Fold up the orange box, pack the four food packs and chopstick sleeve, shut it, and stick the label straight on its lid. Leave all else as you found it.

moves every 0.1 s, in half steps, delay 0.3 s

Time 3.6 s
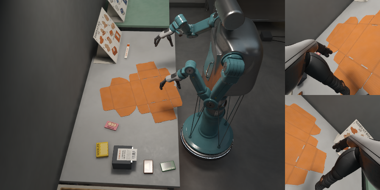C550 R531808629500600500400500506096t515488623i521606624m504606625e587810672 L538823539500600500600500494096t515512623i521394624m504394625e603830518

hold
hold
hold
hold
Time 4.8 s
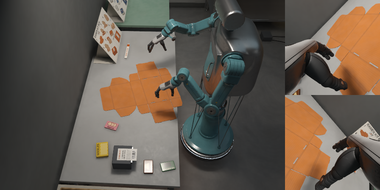C550 R518823631504600501401504491096t515488623i521606624m504606625e589808674 L528836531504600500600496501075t515499624i521408626m504408625e601829503

R426578507501478498500 L447570464499492497500t501481498i500512499m500507499
R426580507501478498500 L453572470t500500499i500501500m500503500
R432582506501482498500 L460564477500498500500t500505500
R438582503500488500500 L470550483
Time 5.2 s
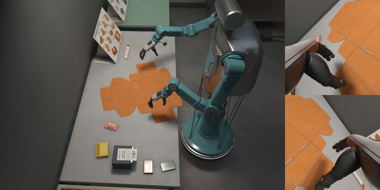C550 R503839633507600502404507474096t515488623i521606624m504606625e586808671 L516850522509600501599491508063t515491625i521413626m504412625e599828499

R450572501 L484528492m500499500
R462556499
R479532499 Lt500501500
hold
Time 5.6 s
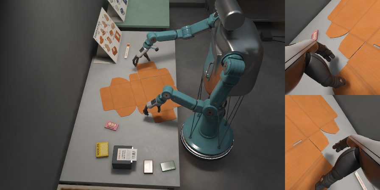C550 R490856634509600503407509463096t515488623i521606624m504606625e577806663 L509862518510600501599490510062t515492625i521414626m504414625e596827498

hold
R500500500
hold
R504512505 L505512503
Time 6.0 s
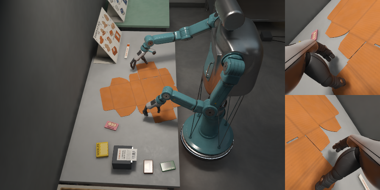C550 R486862634508600503407508463096t515488623i521606624m504606625e573805658 L509862518509600501599491510064t515493625i521414626m504414625e596827498

R512534510 L514534511
R521542511501500498500 L521542516
R527534503 L521532519
R531518496501498498500 L521518519501504498500
R544508498501494498500 L524508518501510498500
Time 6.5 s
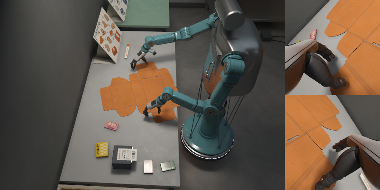C550 R487865635508600503407508463096t515488623i521606624m504606625e575806658 L510865519509600501599491510064t515493625i521414626m504414625e598828499

R559506505501486498500 L523508512499520497500
R570506517499476497500 L514508500499532497500i501503500
R577506524500470496500m500497501 L508508491499538497500
R579506525500468496500 L507508485499540497500i501504500
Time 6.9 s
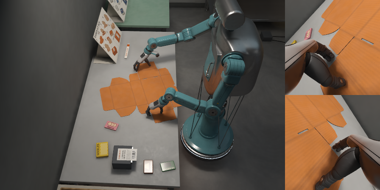C550 R494869635508600504408509462096t515488623i521606624m504608625e580810661 L514869522508600501599491507065t515493625i521411626m504414625e602829500

R580506523500468496500m501496501 L509506487499540494500i501505500
R582506524500468496500 L509506487499542494500i500505500
R579506522502468497500i500498501m501496501 L506508487499542497500
R572506521502470497500m501496501 L505508489499540497500i500504500
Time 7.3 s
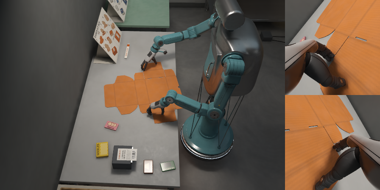C550 R508869639507600505417508445096t515488623i521607624m503608625e592812672 L516869521508600498598492483065t515493625i521411625m504414625e603827492

R555506514500478496500 L505506489498540496500
R528506509 L504506491498540496500
R509506504 L501506491499540497500
L501508491499540497500
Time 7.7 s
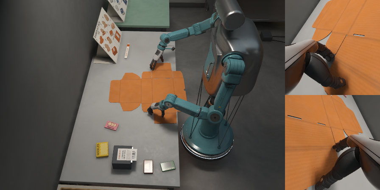C550 R524869643505600507431508428096t515488623i521606624m504607625e603810682 L517869519507600496589492456064t515493625i521414625m504414625e601824484

L503506492498540496500
L503506492498542496500i500501500
L502506494499532497500m500499501
L502506497499516497500
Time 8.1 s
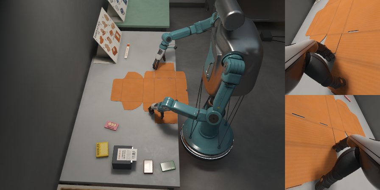C550 R527869644505600506434508425096t515488623i521606624m504606625e605809684 L517869517505600494573492433063t515493625i521415625m504414625e597820478

Li500500501
hold
hold
Li501499500 B496500500
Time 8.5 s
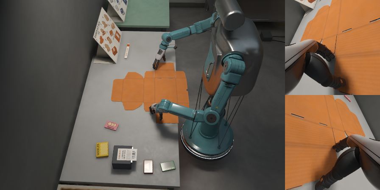C550 R527869644505600506434508425096t515488623i521606624m504606625e605809684 L516869516504600493558492419063t515493625i521415625m504414625e593817476

L503508499 B484500500
Li501498500 B472500500
Ri501500500 B468500500
B476500500
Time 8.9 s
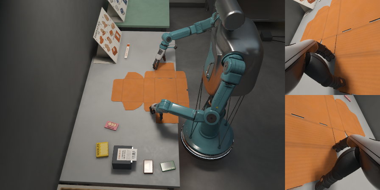C550 R528869644505600506434508426096t515488623i521606624m504606625e605809684 L517869516504600493558492419063t515493625i521415626m504413625e594817476

L500508500498502496500m501501500
hold
Rm501499500 Lm501501500
Rm499502500
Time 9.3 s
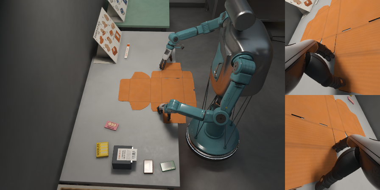C550 R541868643505600507434508426096t515488623i522605624m504605625e617809683 L530869516504600493558492419065t515493625i521413626m504413626e606817476

hold
Ri499501499m499503500 Li499497499m499500500
Rm499503500
Rm498504500
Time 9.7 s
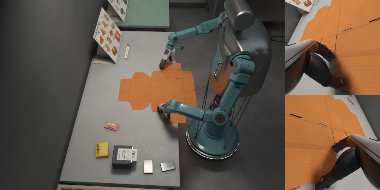C550 R540869643505600506434508425096t515488623i522605624m505603625e617809683 L529869516505600493557491418063t515493625i522415626m505414625e605817476

Li499497500m499499501
Rm498504500
R498500499500500500500i500500501m499504500 L500500500500500500500
R497482491m499504500 L504480505502502501500m499498501
R495460475500498500500 L512456510504504500500i500501501
R495462445499494502500m500499500 L540452526511512505500
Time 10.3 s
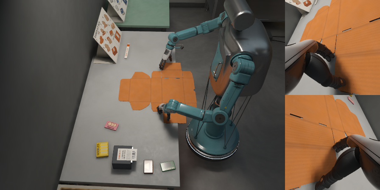C550 R540869643505600506434508425096t515488623i521606623m504605625e617809683 L529869516505600493557491418064t515493625i521413625m504415625e605817476

R497482412496492502500m501498500 L573466542518520509500i501502500m501501499
R496496392493490503500 L591476551524524511500
R495498390495490504500 L594478554524526511500
R495500390495490504500m500499500 L594478554524524511500
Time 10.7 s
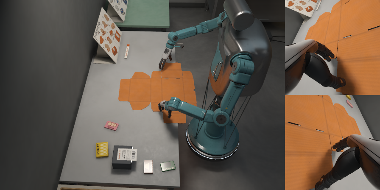C550 R539863638504600506436507424096t515488623i521606624m503609625e616809683 L533862519503600497553496416065t515493625i521412626m503413626e608817473

R495500390495488504500 L594480554526524512500
R497500391495488504500 L593488555529520514500e582504498
R496500392495490504500 L592496557531512515500
R498518415495492504500 L592504557533506515500
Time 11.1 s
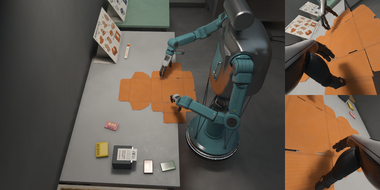C550 R538862615502600502441503419096t515488623i521606624m504607625e610815672 L552857531495599513538514408064t515493625i521414625m504414625e623817468

R499540447 L590508556535504516500
R503546481500498500500 L587510557537502517500
R503538502504498498500 L587512557536502518500e594494542
R506528513508500495500 L575526553534504517500e581502559
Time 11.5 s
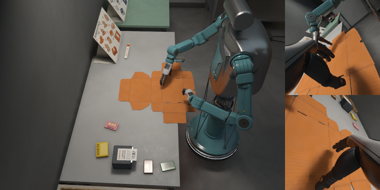C550 R537863593499600499447499415096t515488623i521606624m504606625e604819660 L571855543487593535525537411064t515493625i521414625m504414625e642817468

R510530521513500494500 L559542548533504519500
R509532520 L536558540531504518500
R506532516510500492500m499495503 L515566531525502516500
Rm498492504 L502548518514502511500
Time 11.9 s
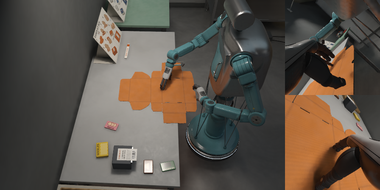C550 R537869591499600500448499414096t515488623i521606624m505608624e604820657 L588858555477578558518562423064t515493625i521414625m504414625e661816477

Ri500498501m498491504
Rm498490504 L497504501
Rm498489504 L496500500500500500500
Rm498488505
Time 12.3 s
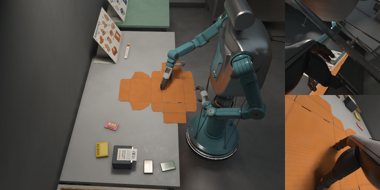C550 R537870592498600501449500414096t515488623i521607624m505612623e605819657 L593868562470564571510576436064t515493625i521414625m504414625e664821491

Rm498487505 L497500501
Rm497486505 L489500502498500499500
Rm497485504 L467496510498500496500
Rm497484504 L452486512497500493500
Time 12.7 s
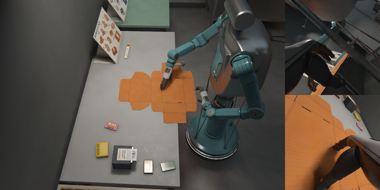C550 R537870592498600500449499414096t515488623i521606624m505612624e605819658 L593869562469563571508577436064t515493625i521414625m504414625e663822491

R506532513i500501500m498483504 L457466511495500492500
L464450508493500488500
Rm498482503 L457438508489498481500t497498500
Rm500481503 L444436509484496477500t495496500
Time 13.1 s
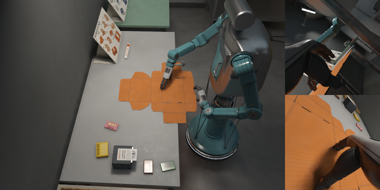C550 R537870592497600500449498414096t515487623i521605624m505611625e605820658 L588868564471564571510576435064t515493625i521414625m504414625e659823491

L429436511479496484500t493494500
Rm502482503 L414446511477498492500t491492500
Rt502503501m503481503 L401468510474498495500t489491500
Rt502502501m504481503 L402494508476500496500t490492500
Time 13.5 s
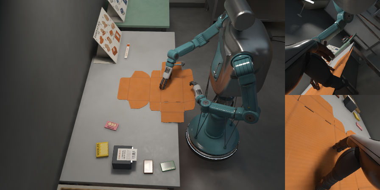C550 R537869592497600501448500414096t514486622i521606624m500609625e604819657 L581857565479574564521568429069t521498624i521414625m504414625e653823483

Rm505480502 L411516505482500498500t492494499
L425530502487500499500
Rm506480502 L439536499491500499500
Rm506479503 L456532498t493500500
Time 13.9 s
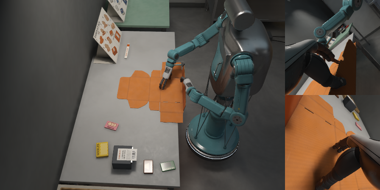C550 R536870592497600500448499415096t515487623i521606624m498609625e605820658 L566850566482584552525555420064t517493624i521414625m504414625e633825481

Rm507479503 L476522496
Rm507478503 L487516499498500503500t491502500
Rt500501500 L488516500t489504500
Rm507478503 Lt488506500
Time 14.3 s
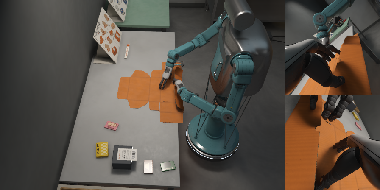C550 R536870593497600501448499415096t516487623i521606624m500609624e605819657 L553856567484588545527548416059t517488624i521414625m504414625e623826485

Rm507477503 Lt487506500
Lt486507499
Rm507476503 Lt485508499
Lt484509499
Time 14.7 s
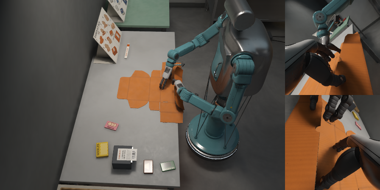C550 R536870593497600501447499415096t516488623i521606624m502608624e605819657 L552856566484589544527546416058t519487624i521414625m504414625e622826485

Lt483510498
Rt499501500m506476503 Lt483510498
Rt499502500m506475503 Lt482511498
Lt482511498
Rt500502500 Lt481512497
Rt500502500
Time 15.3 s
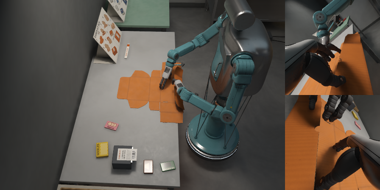C550 R536870593496600501446499416096t516488623i521606624m504608625e605820657 L552856567484589544527547416060t518489624i521414625m504414625e622826485

Rt500502500m505475503 Lt480512497
Rt500502501m505474503 Lt481513497
Rt500502501 Lt480513497
Rt500499500 Lt480513497
Rt500498500
Rt500497499m505474502 Lt480513496
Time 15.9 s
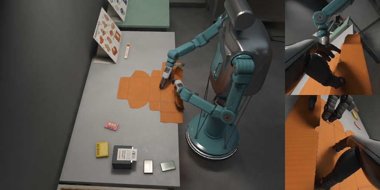C550 R536869593496600500446498416096t515491623i521606624m504607626e605820657 L552856567484588544527547416061t517490624i521414625m504414625e622826486

L488518492
hold
Rt500499500m505474501 Lt480513496
hold
L493512493501504503500
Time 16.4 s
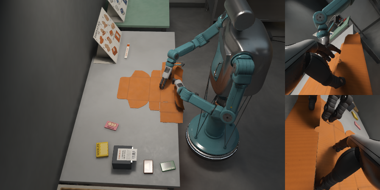C550 R536869593496600500446498416096t515489623i521606624m504607626e605820657 L552856567484588544528547416062t516491624i521414625m504414625e622827486

Rm505474501 L509492497503508502500
L533476500508512503500t483510495
L557474501509512504500t488505496e539496480
R515528510510498488500m503478502 L573484497511510502500t496499498e559496479
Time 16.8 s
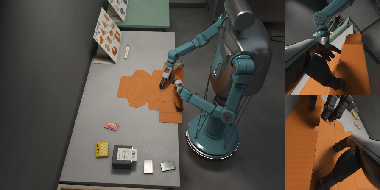C550 R536869593496600500447498415096t515488623i521606624m505605625e605820657 L553855567485588545527547416065t512494624i521414625m504414625e623826485

R510514507506498494500m503479502 L582502491515506503500t503496500
R505500503503502499500m502483502 L576520475519508503500t506494501
R509490501503512499500m502489501 L551530443524514504500t509495502
R515484495502522497500m501498501 L529530414525520502500t511495503e526480471
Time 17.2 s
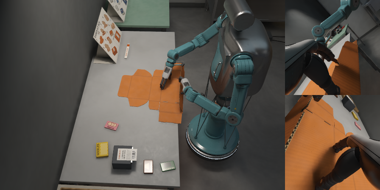C550 R536869592497600500447498415096t515488623i521606624m508599626e605820657 L565851567487585551521553418071t498500620i521414625m504414625e630826482

R524488489500530496500m499513500 L513528399527522503500t511497503
R531496485499534497500m497517499 L508524403527522503500
R533500486498536499500m497517498 L505520415522520502500
R533500486498538499500m496510498 L504516436515516503500
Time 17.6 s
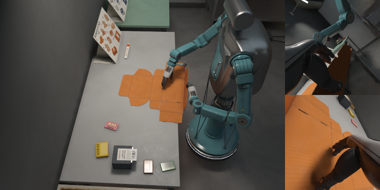C550 R538867592496600500438498422093t515488623i522606624m509587628e608821658 L575855554491575566512566426065t509494623i521414625m504414625e641822475

R533500486498538499500 L501510465
R530502486498538499500 L502504489503504499500
R528506487498534499500
R525514490501526498500
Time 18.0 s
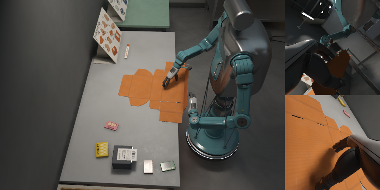C550 R545866589498600499419498441096t515488623i521606624m505605626e617826653 L576859539498565576501576436064t515493624i521414625m504414625e638821473

R518522498502514497500
R514528504504506493500
R513526509505500492500
R517530511508500488500
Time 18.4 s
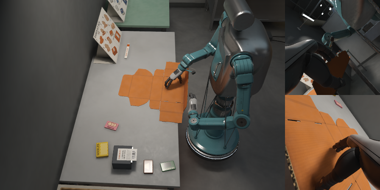C550 R551868586499600499408498460096t515488623i521606624m504606625e626830646 L576859538499564577501577436064t515493624i521414625m504414625e637821473

R515530510 L497502501
Rm500494503
Rm500492503
Rt500499500m500490504
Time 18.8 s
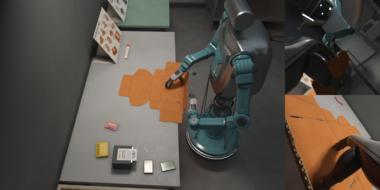C550 R553870587500600501408500461096t515488623i521607624m504612623e628830645 L577859538499564577501577436064t515493624i521414625m504414625e637821473

Ri500498501m499489504
Rm499487505
Rm499486505
Rm499485504 L497502501
Rm500485504
Ri500501500m500484504
Rm500483504
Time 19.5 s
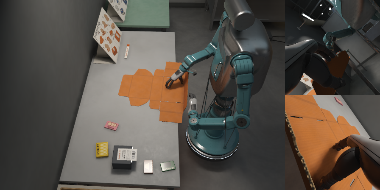C550 R553870587499600501408499461096t515488623i521605624m504612624e629831646 L577859538499564577501577436064t515493624i521414625m504414625e637821473

Rt501500500m499482504
Rt501501500m499481504
Rm499480503
Rt501502500
Rm500479503
Rt501503500m500478503
Rt500503501
Rt500504501m500477503
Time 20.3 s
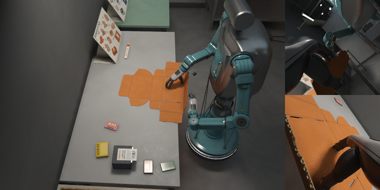C550 R553870587498600500408498461096t516488623i521606624m504611625e629831646 L576859538499564577501577436064t515493624i521414625m504414625e637821473

Rt500505501m499476503
Rt500504501
Rm499475503
Rm500474503
Rt500502500
Rm500473502
hold
Rt500503501m500472502
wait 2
Rm500474502
Rt499502500
hold
Rm500475502
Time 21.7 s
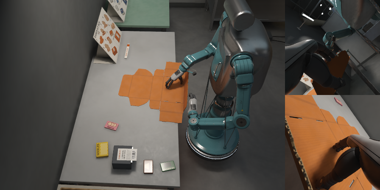C550 R552869587498600500408498461096t516492623i521606624m504605625e628831645 L576859538499564577501577436064t515493624i521414625m504414625e637821473

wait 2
Rm500477502 L467498493507506500500
Rm500477503 L435494486517512499500
Rt500499500m500485502 L417488496516512498500
Rt500496500m500486502 L416484512508506498500
Rt500496500m500489502 L425488535503502499500
Rt500496500m500490503 L434494555
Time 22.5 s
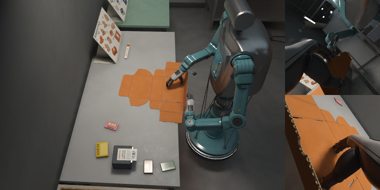C550 R552869587498600501408498461095t515493623i521606624m504600626e628831645 L570858537502559580498580441064t515493624i521414625m505414625e629822475

Rm500491503 L453502572
Rm500492503 L476508582t498498500
Rm500493503 L506514583e502512534
Rm500494502 L529516576e523514524
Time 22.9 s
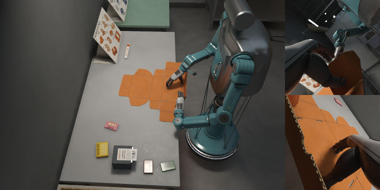C550 R552869587498600501408498461096t515489623i521606624m504600626e629831645 L557856542505556583497583444065t517494624i521414625m504414625e612824483

Rm500495502 L543516559e538516515
Rm500496502 L546514539
Rm500497502 L530508520
Rm500497502
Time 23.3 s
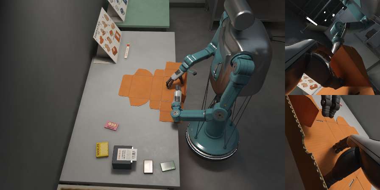C550 R553869587498600500408498461096t515487623i521606624m504601626e629830646 L555858560505556583497583444064t514493624i521414625m504414625e611826491

Rm500498502 L499502502
Rm500499502
Rm500500502
L494500498t501500501
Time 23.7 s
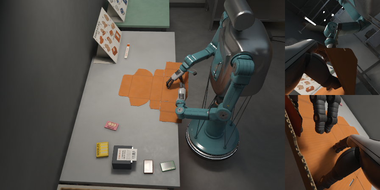C550 R553869587498600500408498462096t515487623i521606624m504602626e629831646 L562860565504556583497583444063t514492624i521414625m504414625e617828492

Rm500501502 L473496483
L453490465
Rm500502502 L451486440500500500500t501501500
L460486422
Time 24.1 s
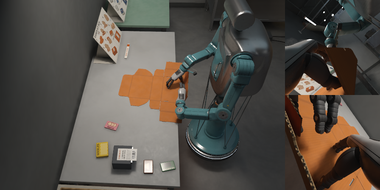C550 R553869587498600500408498462096t515487623i521606624m504603625e629831646 L562860565504556583497583444063t514492624i521414625m504414625e617828492

Rm500503502 L479488422
R504532505505498484500m500504502 L495492437
L501498465
Rm500505502
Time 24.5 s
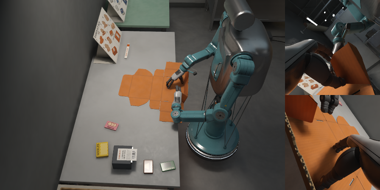C550 R553869587498600500408498462096t515487623i521606624m504603625e629831646 L553857554504556583497583444064t515493625i521414625m504414625e610825489

Rm500506502 L496502500
hold
Rm500507501
Rm500508500
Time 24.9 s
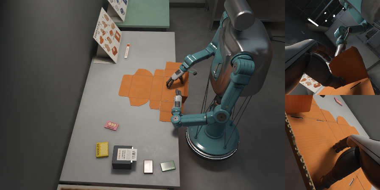C550 R553869587498600500408498461096t515487623i521606624m504603626e629831646 L553856545504556583497583444064t515493625i521414625m504414625e610824485

hold
R504532505m500509500 L496502500
hold
Rm500509500
Rm500509500 L496502500
Rm500510500
R502532504
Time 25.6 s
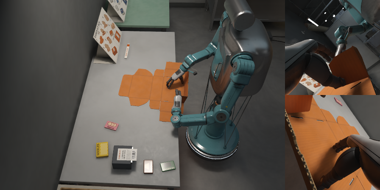C550 R554869588498600500408498461096t515487623i521606624m504605626e629831646 L552856545504556583497583444064t515493625i521414625m504414625e610824485

R504530505507500493500m500510499 L487490487498496499500
R508528505508500503500 L472470465493490500500
R509526504508500513500m500510499 L449462453488484500500e494480461
R511520505509500520500 L426468452487478499500
R515518507507498526500m500501500 L407484464487476499500
R515516507506498528500t501501500m500498500 L396502476489474498500
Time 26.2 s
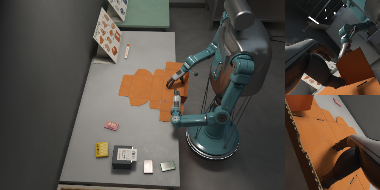C550 R554870588493600502408494462096t515487623i521606624m504612625e631831646 L549852541500559581500581441064t515493625i521414625m504414625e611823482

R510516507505498522500m500495501 L393514485489474498500
R507516504m500493502 L393520488489474498500
Rt500499500m500491502 L411530495491480499500
Ri500498501m500489502 L444544502494488501500
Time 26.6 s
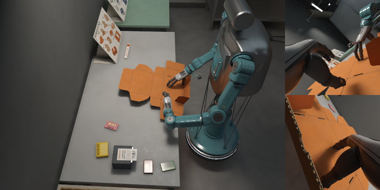C550 R555870588474596506410478462096t515489623i521607624m504616624e640831647 L529850533488565575511576436064t515493625i521414625m504414625e603819480

Rt500498500m500489502 L471554508497494501500
Rm500489502 L484550514
R503516507m500490502 L490534530498498499500
Ri500501500 L498518544
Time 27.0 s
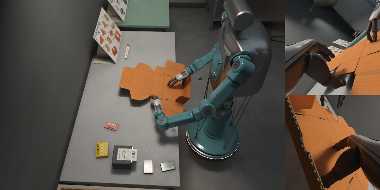C550 R556870588471595507411475461096t515489623i521606624m504612624e642831647 L513857532480569570519573434064t515493625i521414625m504414625e588814488

Rt500498499m500491501 L504506545
R501518506500500496500m500492501 L504496538
R497518505500500486500 L503490525
R494520506499500473500 L499484516
